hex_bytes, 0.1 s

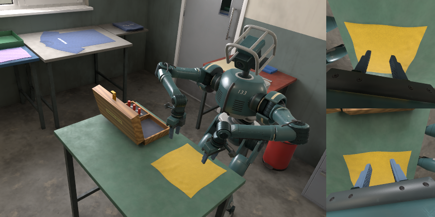R 144 865 1135, 0 100 0, 62 0 79, 47. L 302 863 956, -11 98 18, -85 0 -53, 48. Base. Camera 988, 5 53 85, 100 -10 0

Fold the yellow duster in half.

7A57E38A77ED7ED88A92F8798198877E17FE761904800800800
